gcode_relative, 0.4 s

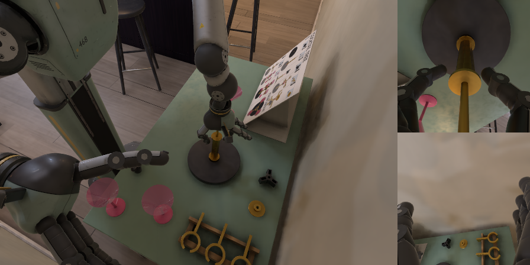R 489 -435 480, 98 7 -17, 0 -93 -38, 126, tips 0 -75 145, 23 74 147, 0 74 147, -23 74 147. L 521 -62 148, 1 2 -100, -89 -46 -2, 43, tips 0 32 144, 23 -103 129, 0 -29 147, -23 -103 129. Base. Camera 582 -491 761, -17 57 -80, 96 29 1

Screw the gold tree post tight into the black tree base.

T2 G91 G1 X-1.0 Y0.1 Z-1.1 A-1.0 B0.9 C36.6 S42.7
